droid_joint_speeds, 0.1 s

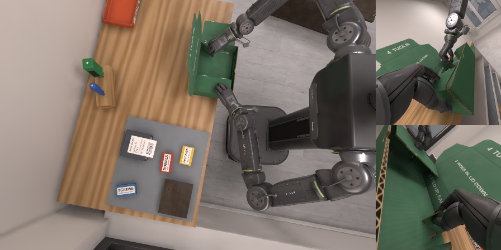R joints 37 79 -78 106 107 4 -53, 459 -318 857, 39 6 -92, 69 64 33, 0, tips 7 28 104, 15 35 102, 5 39 51, -9 37 47, -18 35 43. L joints 39 26 -81 110 5 -32 42, 397 -119 886, 25 -42 -87, -44 76 -49, 61, tips 12 -3 106, 18 -75 106, 3 -78 105, -10 -74 102, -23 -75 92. Torso joints 770. Base. Camera 564 171 1865, -1 -13 -99, -100 -6 2

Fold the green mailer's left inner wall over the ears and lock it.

[0.00, 0.00, 0.00, 0.00, 0.00, 0.00, 0.00, 1.00, 0.000, 0.000, 0.000, 0.000, 0.000, 0.000, 0.000, 0.000, 0.000, 0.000, 0.000, 0.000, 0.000, 0.000, 0.000, 1.00, -0.07, -0.87, -0.61, 0.92, 1.17, -0.28, 0.27, 0.000, 0.000, 0.000, 0.000, 0.000, 0.000, 0.000, 0.000, 0.000, 0.000, 0.000, 0.000, 0.000, 0.000, 0.000, 0.000, 0.000, 0.000, 0.00]
